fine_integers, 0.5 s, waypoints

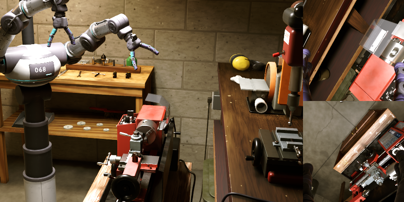R 326 -6 1287, 0 0 -100, 0 100 0, 83, tips 0 -50 96, 8 49 97, -8 49 97. L 550 225 1238, 62 30 -72, -20 -83 -52, 83, tips 0 50 96, 8 -49 97, -8 -49 97. Camera 1753 -684 1576, -75 58 -31, 61 79 2
32569,-595,128717,-14,31409,2,8320,0,-4983,9610,760,4898,9687,-760,4898,9687,55003,22541,123834,-25032,5125,-8151,8320,0,5002,9599,760,-4935,9670,-760,-4935,9670

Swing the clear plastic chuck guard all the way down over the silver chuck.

32554,-606,128726,-15,31409,-1,8320,0,-4982,9610,760,4898,9687,-760,4898,9687,59910,24158,121014,-22461,6451,-10151,8320,0,5002,9599,760,-4935,9670,-760,-4935,9670
